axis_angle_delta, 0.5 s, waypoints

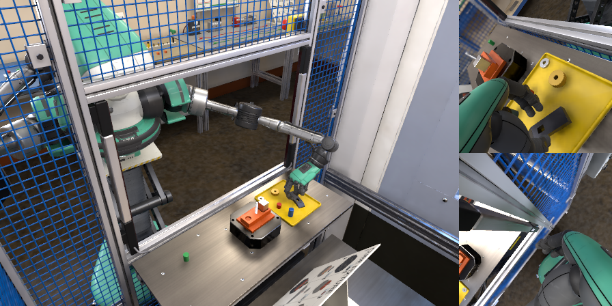R 281 -106 378, 18 79 -58, 35 -60 -72, 96, tips 15 -12 123, 21 106 124, 4 106 125, -13 107 122, -28 104 102. L 519 470 36, 8 -2 -100, 23 97 0, 34, tips 15 -22 124, 24 -71 125, 7 -71 125, -10 -40 66, -21 -39 59. Base. Camera 1100 -258 821, -67 48 -56, 57 82 2

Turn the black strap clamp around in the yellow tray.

right position: 0.0 0.0 0.0
left position: 0.3 0.1 -1.9; rotation: 0.75 0.26 -0.61 0.8; gripper: 3.4; thumb: 0.1 0.0 0.0; index: 0.0 -0.1 0.0; ring: 0.0 0.0 0.0; little: 0.1 0.0 -0.1
base: 0.0 0.0 0.0
